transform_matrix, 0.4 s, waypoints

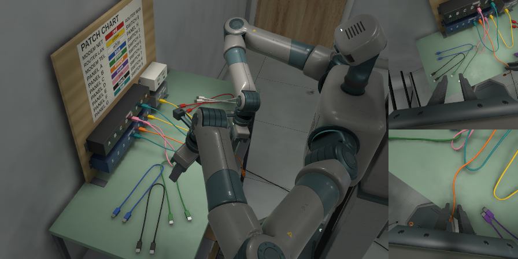R 406 -17 23, 19 10 -98, 45 -89 0, 24. L 473 337 258, 35 -10 -93, -26 -96 1, 36. Base. Camera 211 977 1054, 24 -70 -67, -94 -34 2
right matrix: 0.873 0.451 0.187 0.406 0.441 -0.892 0.098 -0.017 0.211 -0.003 -0.977 0.023; gripper: 0.024
left matrix: 0.898 -0.263 0.354 0.473 -0.242 -0.965 -0.102 0.337 0.368 0.006 -0.930 0.258; gripper: 0.036
base: 0.000 0.000 0.000

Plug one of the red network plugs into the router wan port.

right matrix: 0.873 0.451 0.187 0.406 0.440 -0.892 0.098 -0.017 0.211 -0.004 -0.977 0.023; gripper: 0.000
